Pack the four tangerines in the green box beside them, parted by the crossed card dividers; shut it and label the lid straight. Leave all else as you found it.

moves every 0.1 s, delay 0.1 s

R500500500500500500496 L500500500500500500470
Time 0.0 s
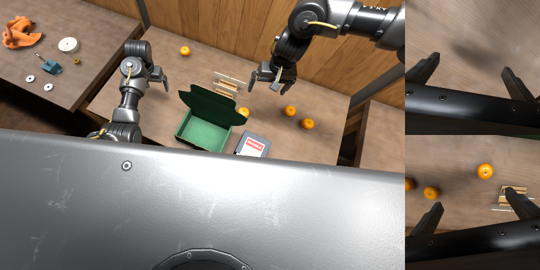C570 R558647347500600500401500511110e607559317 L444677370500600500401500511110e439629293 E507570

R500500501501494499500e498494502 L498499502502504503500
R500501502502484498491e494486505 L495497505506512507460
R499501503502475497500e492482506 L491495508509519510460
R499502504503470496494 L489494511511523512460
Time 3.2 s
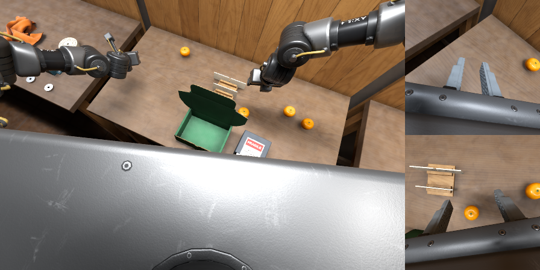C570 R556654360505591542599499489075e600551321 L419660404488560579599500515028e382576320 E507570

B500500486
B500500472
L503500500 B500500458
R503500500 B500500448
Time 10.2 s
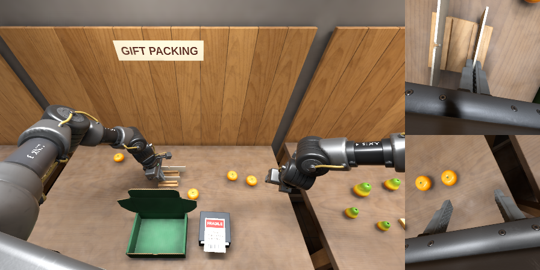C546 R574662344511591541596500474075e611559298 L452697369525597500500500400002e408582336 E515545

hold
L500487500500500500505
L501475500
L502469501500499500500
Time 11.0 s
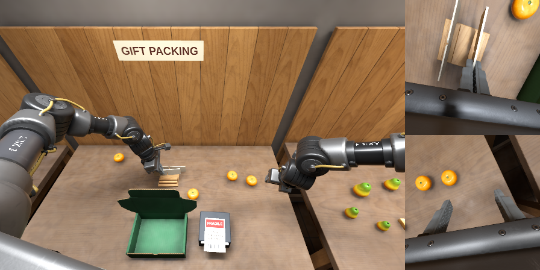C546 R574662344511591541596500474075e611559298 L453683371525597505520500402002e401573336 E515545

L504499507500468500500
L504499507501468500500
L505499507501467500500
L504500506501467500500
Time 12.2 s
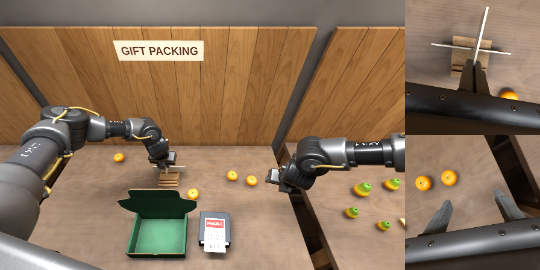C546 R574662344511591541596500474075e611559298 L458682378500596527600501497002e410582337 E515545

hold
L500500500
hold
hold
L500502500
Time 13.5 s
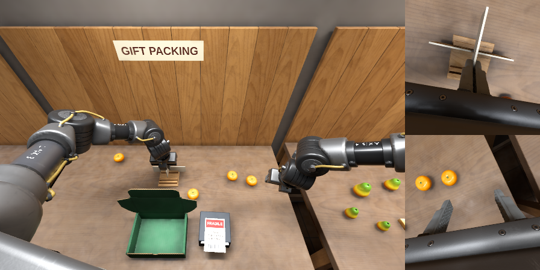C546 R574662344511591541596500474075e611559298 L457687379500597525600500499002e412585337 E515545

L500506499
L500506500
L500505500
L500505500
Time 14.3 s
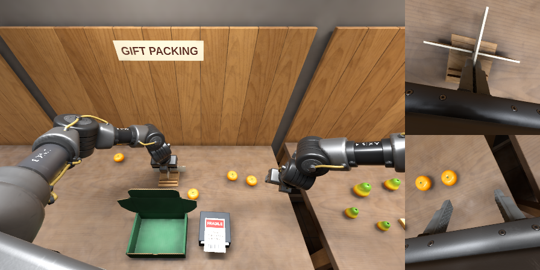C546 R574662344511591541596500474075e611559298 L457692379500597526600500499002e414588336 E515545

hold
hold
hold
L500499499500500500526
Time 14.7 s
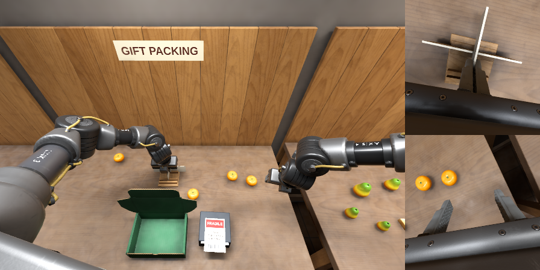C546 R574662344511591541596500474075e611559298 L457693379500597526600500499002e414589336 E515545

hold
L500500500
hold
hold
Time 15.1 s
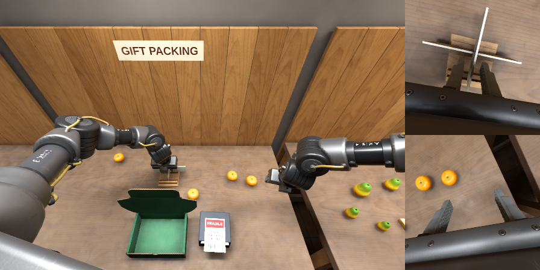C546 R574662344511591541596500474075e611559298 L457693379500597526600500499028e414589336 E515545

hold
L500495500
L500484500
L500478501500503500500
L498483502500513500500
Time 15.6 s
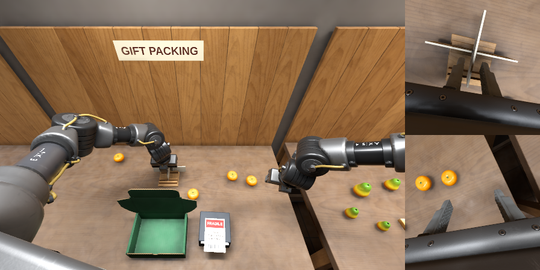C546 R574662344511591540596500474075e611559298 L457689379500597526600500499028e413587336 E515545

L497491503500523500500
L496497504500529500500
L495499505500532500500
L496500505500534500500
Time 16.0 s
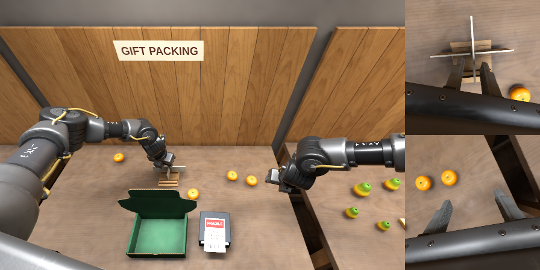C546 R574662344511591541596500474075e611559298 L456685380509597524594500465028e408582336 E515545

L496499505500534500500e497489502
L496499504500535500500
L495499504500534500500
L495500503500534499500
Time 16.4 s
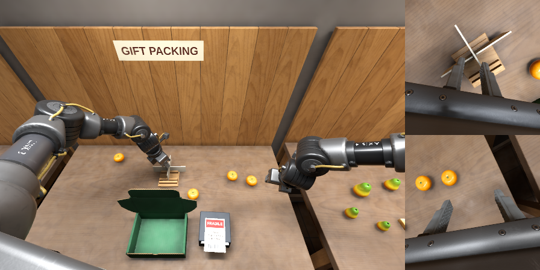C546 R574662344511591541596500474075e611559298 L454685383519597517565500424028e407578337 E515545

L495499504500534499500
L494499504500534500500
L495499503500531500500
L496499502500526500500
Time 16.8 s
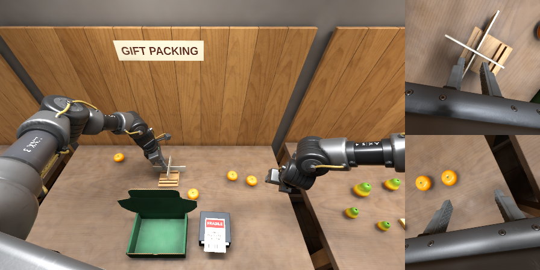C546 R574662344511591541596500474075e612559298 L452685384525597505522500402028e410576339 E515545

L497500501500519500500e509502502
L499500500
hold
L499500500500500500500
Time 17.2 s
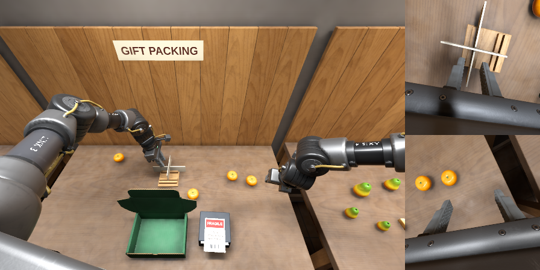C546 R574662344511591540596500474075e611559298 L451685384526597500500500400028e414576340 E515545

hold
L500500500
L501503500500500501495
L501511499
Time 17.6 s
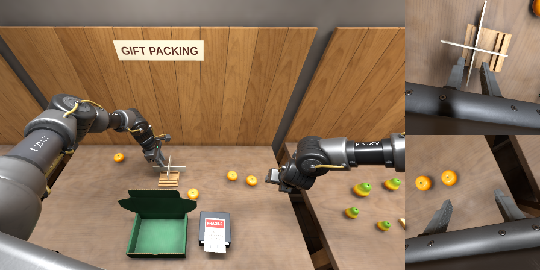C546 R574662344511591541596500474075e611559298 L451685385526597500500500400028e414576340 E515545

L502517499
L501519499501500500495
L500518499
L500517500500500500495
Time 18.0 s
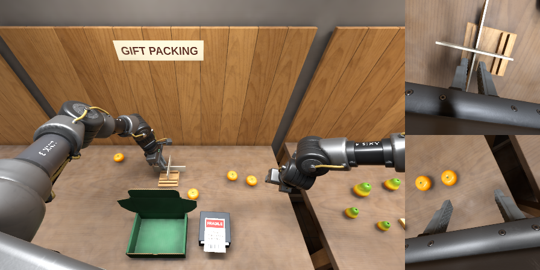C546 R574662344511591540596500474075e611559298 L451692384525597500500500400018e417581339 E515545

L500513500
L500507500
hold
L500500500
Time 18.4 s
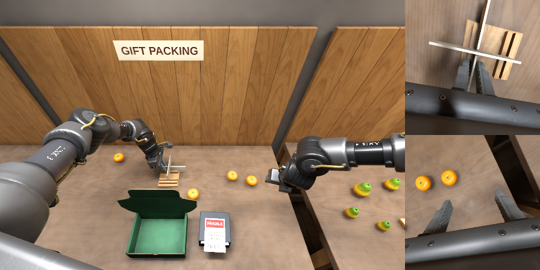C546 R574662344511591540596500474075e611559298 L451696384525597500499500400013e420586338 E515545

L500500500500500500496
hold
L500500500500500500497
hold
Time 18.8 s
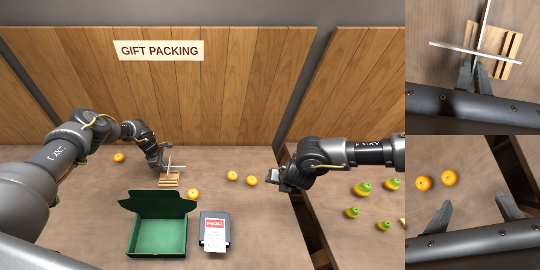C546 R574662344511591541596500474075e611559298 L451697384525597500499500400003e421586338 E515545

L500500500500500500497
hold
hold
L500500500501500500505
hold
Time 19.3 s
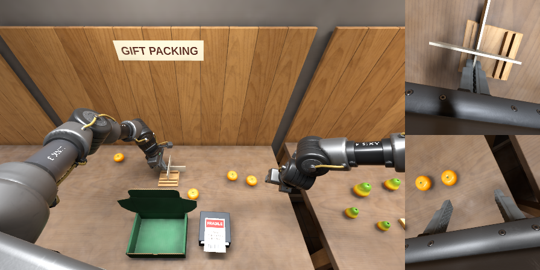C546 R574662344511591541596500474075e611559298 L451697384525597500499500400002e420586338 E515545

hold
hold
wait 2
R494510509500497500500 L500487499
R488520519500494500500 L497474498
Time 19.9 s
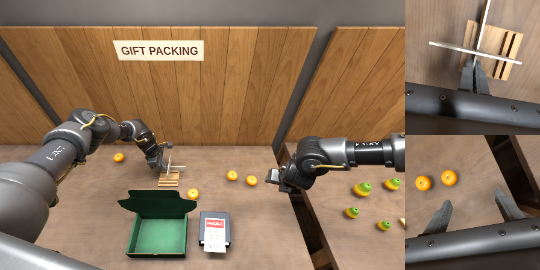C546 R574662344511591541597500474075e610560299 L451696384525597500499500400002e419584339 E515545

R483529526500491500500e482528506 L487471493
R480532531500489500500e482533504 L475478485499500500500
R478535532500489501500 L463484479
R479534531501489501500 L456489474e451489483
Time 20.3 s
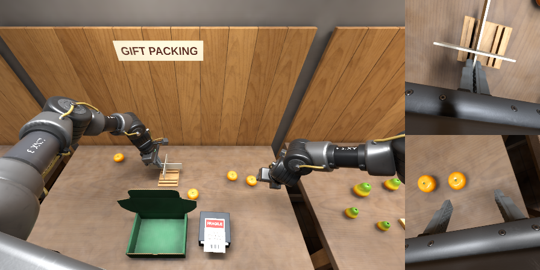C546 R567675356506591541599500487075e602573301 L444686380525597501500501400002e404574337 E515545

R482529526501491500500 L453491471e449492477
R487521519501493500500 L453491472
R493511511 L453491472
L453491472
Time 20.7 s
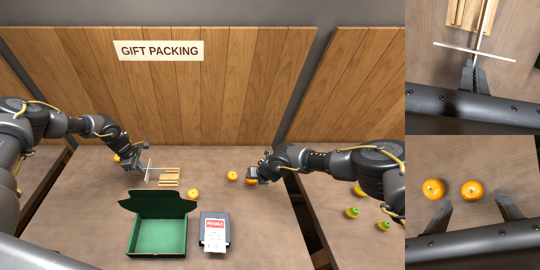C546 R561686366500591542600500499075e592581303 L425682369525597500499500400002e384570327 E515545

R500500500 L454490472
L454491471
L455492469
L459492466
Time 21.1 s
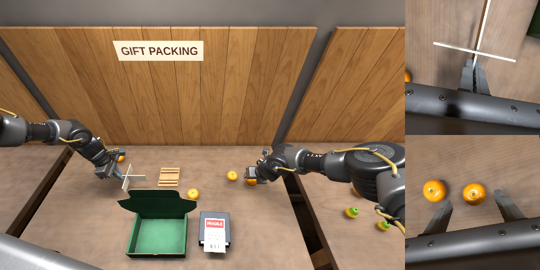C546 R560687366500591542600500499075e591581303 L407678358525597500500500400002e371566318 E515545

L466493460
L474494453
L485496449
L494498447
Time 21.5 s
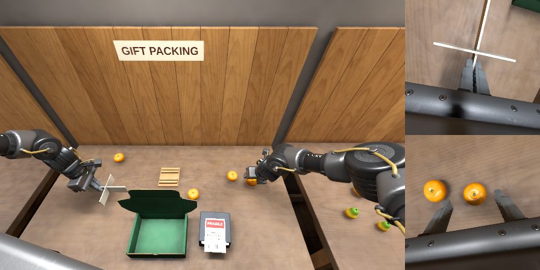C546 R560687366500591542600500499075e592581303 L392676342525597500499500400002e358562302 E515545

L503499446
L510500446
L521501451
L530502457
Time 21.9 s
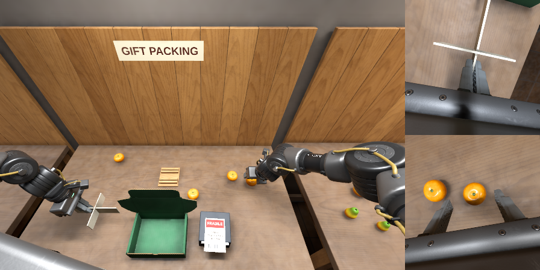C546 R560687366500591542600500499075e592581303 L393675317525597500499500400002e349561285 E515545

L541502469
L549503480e511514521
L553504491e516519531
L555504496e522523537
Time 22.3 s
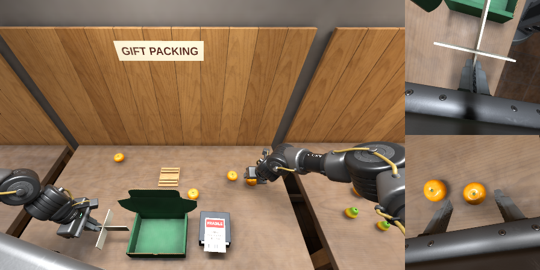C546 R560687366500591542600500499075e592581303 L411676305525597500500500400002e353566292 E515545

L556504499
L555504499
L555503498
L553503498
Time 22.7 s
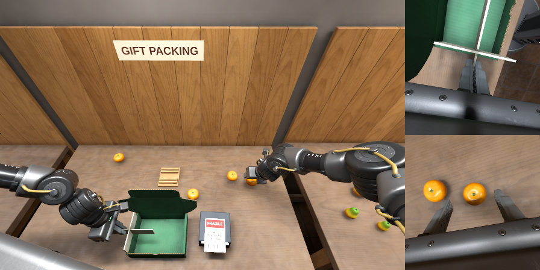C546 R560686366500591542600500499075e592581303 L432678304525597500499500400002e362573305 E515545

L545503499
L533502500e533512526
L518501500
hold
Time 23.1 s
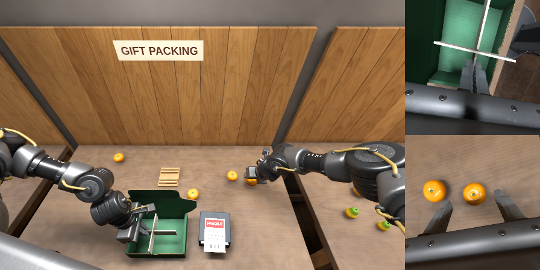C546 R560687366500591542600500499075e592581303 L450679303525597500499500400002e378582319 E515545

hold
L499500499
R500501500500500500496 L500501501
R501511502 L500503508
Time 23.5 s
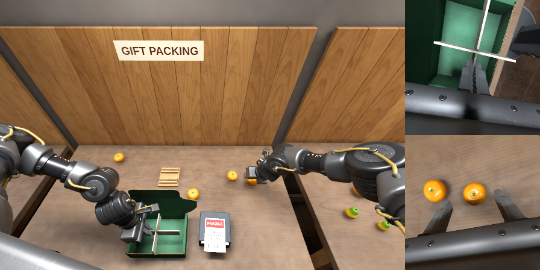C546 R560686366500591542600500499075e592581303 L452679303525597500499500400002e380582321 E515545

R501522504500500500495e492523494 L499507514
R500527505500500500496e488528493 L498515512
R500526505500499500495 L498522506
R499523505500499500497 L499526502
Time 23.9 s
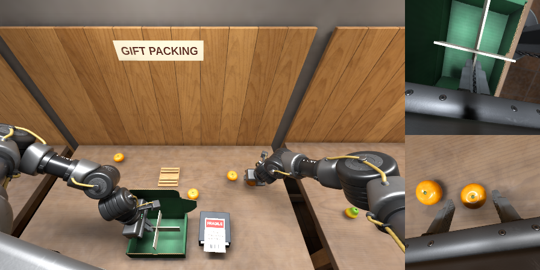C546 R560695368500591542600500499065e586591301 L451684308525597500499500400002e381584320 E515545

R500520504500500500495 L500526500
R500512503 L500522500
R501504501501500500495 L500517500
L500514500
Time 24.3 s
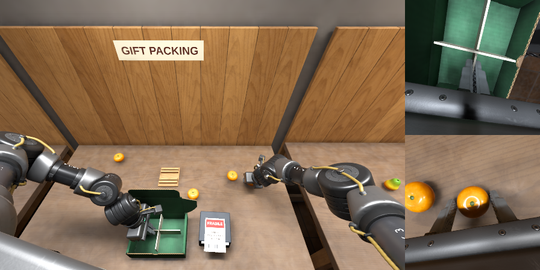C546 R560702369500591542600500500060e582596300 L451693308525597500499500400002e382589319 E515545

R500500499500500500495 L500511499500501500518
L500507500
hold
hold
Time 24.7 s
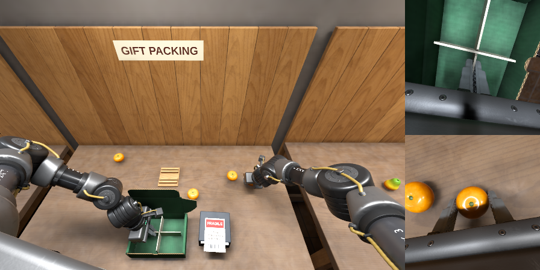C546 R560702370500591542600500500054e582596300 L451698308525597500499500400013e383592318 E515545

R500500500500500500495
hold
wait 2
L500486500
L499472499500499500509e493482503
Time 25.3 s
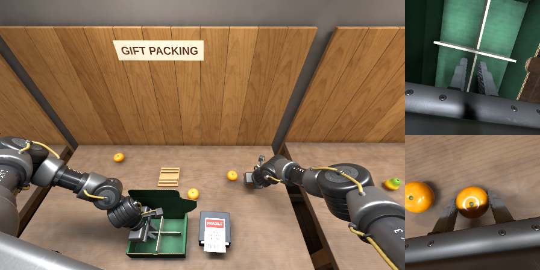C546 R560702370500591542600500500054e582596300 L451698308525597500499500400020e383591319 E515545

L493467496500497500500e486478499
L483472490501493500529e477481489
L469481482502489501500
L457488478502485501533
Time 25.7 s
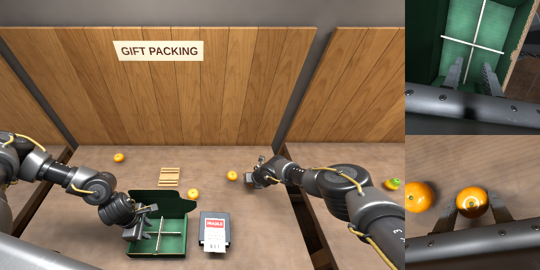C546 R560702370500591542600501500054e581596300 L446685305525597503506501400048e373583314 E515545

L451492482502482501500
L448493492503479502513
L452495511504478501500
L456497528505478499500
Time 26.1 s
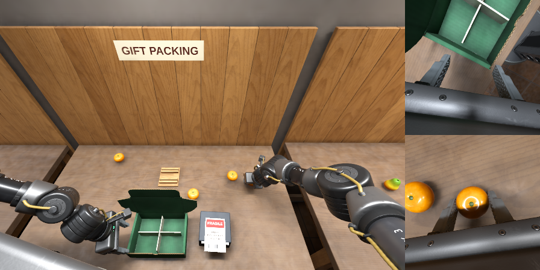C546 R560702370500591542600500500054e582596300 L429682300522597511529505404076e360577300 E515545

L463498539504480499500
L468499546504481499500
L473500550504482499500
L475501551504483499500
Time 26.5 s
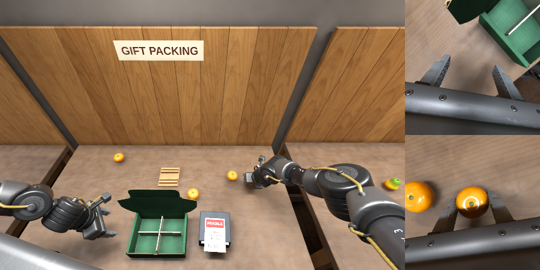C546 R560702369500591542600500500054e582596300 L410681317517595524559510420076e353569291 E515545

L478502552504483498500
L480502552505483497500e505499511
L482502553505484496500
L483503553505484495500
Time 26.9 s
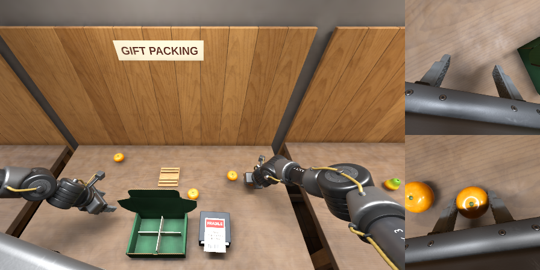C546 R560702370500591542600500500054e582596300 L402682336514594533575511435076e354569294 E515545

L484504553506484495500
L485503553506484496500
L485503553505484496500
L485503553505484496500
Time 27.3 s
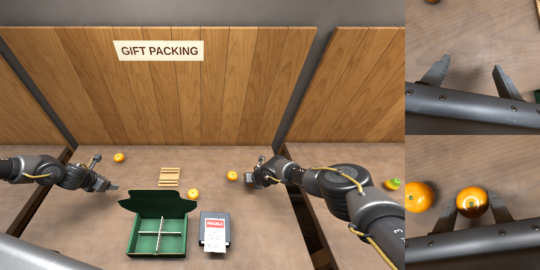C546 R560702370500591542600500500054e582597300 L395684362511589544590509458076e360574302 E515545

L485504553505484496500
L485504553505484496500
L485503553506484496500e524515523
L485503551506484496500
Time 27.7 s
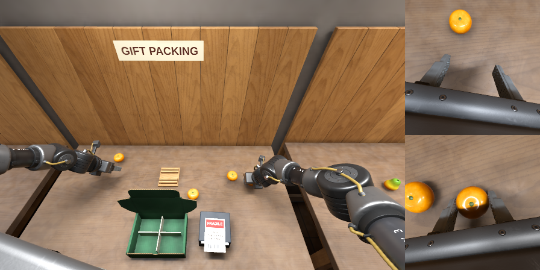C546 R560702370500591542600500500054e582596300 L389685382507586550597505478076e366579308 E515545

L488502543505487496500
L491502531503490497500
L495501517
L498500505
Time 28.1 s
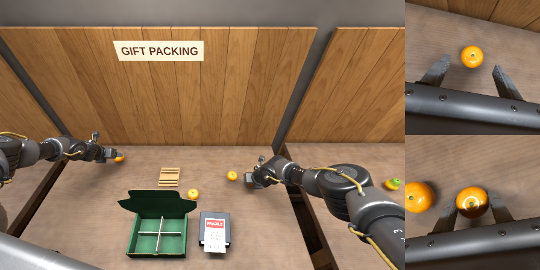C546 R560703369500591542600500500054e581597299 L384687400502582557600500497076e376585316 E515545

L499500500
hold
hold
L503511503500500500495
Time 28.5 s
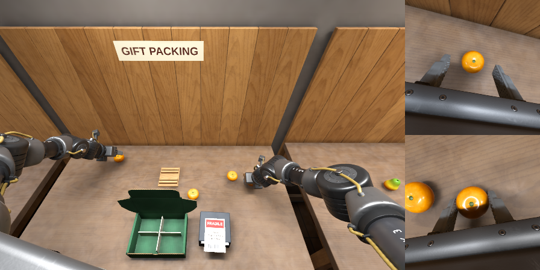C546 R560703370500591542600500500054e581597300 L383687402501582557600500499076e378586317 E515545

L505521506
L505526508500500500495
L502526508501499501495
L501524508
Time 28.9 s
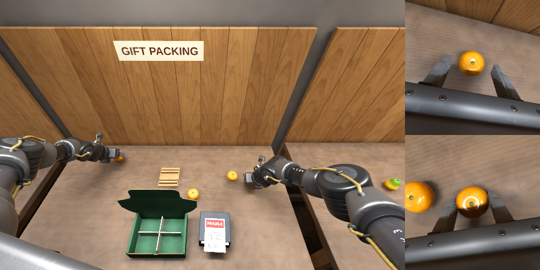C546 R560703369500591542600500500054e581597299 L384694404501582557600500499070e384593319 E515545

L501521506
L500512503
L500504501
hold
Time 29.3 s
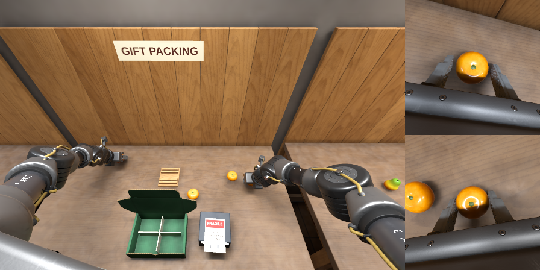C546 R560703369500591542600500500054e581597299 L385703406500582557600500499066e396603320 E515545

L500500500500500500495
hold
L501500500500500500495
L501499500500500500495
